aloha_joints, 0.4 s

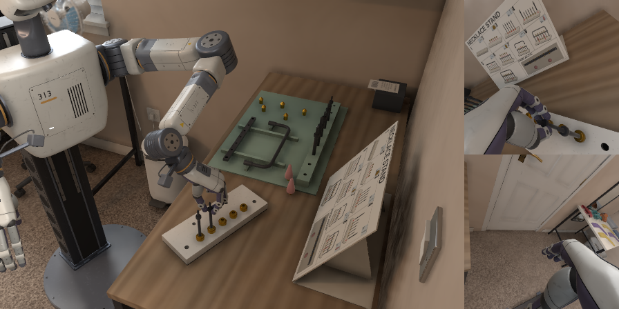R joints 91 71 -69 135 -112 102 -99, 442 -299 241, 0 0 -100, 91 -41 0, 96, tips 15 -12 123, 21 106 124, 4 106 125, -13 107 122, -28 104 102. L joints 104 23 -112 101 67 -89 120, 573 111 115, -1 0 -100, -76 -65 0, 8, tips 15 -34 125, 24 -57 126, 6 -57 126, -10 -41 61, -22 -41 55. Torso joints 636. Base. Camera 1135 -402 897, -54 57 -62, 73 68 -1
[1.814, 0.410, -1.948, 1.770, 1.167, -1.561, 2.087, 0.08, 0.015, -0.034, 0.125, 0.024, -0.057, 0.126, 0.006, -0.057, 0.126, -0.010, -0.041, 0.061, -0.022, -0.041, 0.055, 1.593, 1.242, -1.204, 2.350, -1.951, 1.788, -1.737, 1.00, 0.015, -0.012, 0.123, 0.021, 0.106, 0.124, 0.004, 0.106, 0.125, -0.013, 0.107, 0.122, -0.028, 0.104, 0.102, 0.636, 0.000, 0.000, 0.000]

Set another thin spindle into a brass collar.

[1.814, 0.410, -1.949, 1.770, 1.167, -1.561, 2.086, 0.24, 0.015, -0.028, 0.125, 0.024, -0.066, 0.126, 0.006, -0.066, 0.126, -0.010, -0.041, 0.063, -0.022, -0.041, 0.056, 1.593, 1.242, -1.204, 2.349, -1.951, 1.788, -1.737, 1.00, 0.015, -0.012, 0.123, 0.021, 0.106, 0.124, 0.004, 0.106, 0.125, -0.013, 0.107, 0.122, -0.028, 0.104, 0.102, 0.636, 0.000, 0.000, 0.000]
